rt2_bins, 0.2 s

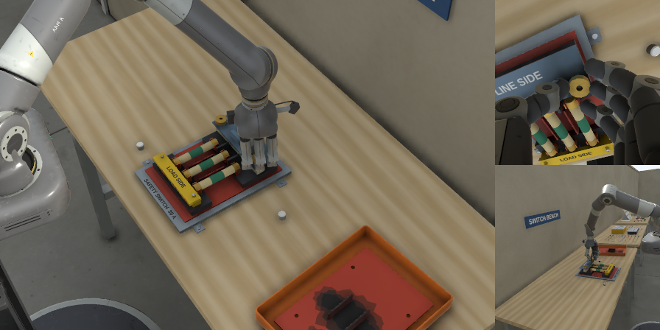R 609 11 952, 0 0 -100, -28 -96 0, 24, tips 0 -22 175, 30 17 177, 0 25 179, -30 15 176. Base. Camera 136 -1093 2293, 25 61 -75, 91 -42 -4

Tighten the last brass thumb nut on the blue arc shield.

0 129 127 129 128 128 40 239 128 128 128 128 128 128 128 128 128 128 128 128 128 128 128
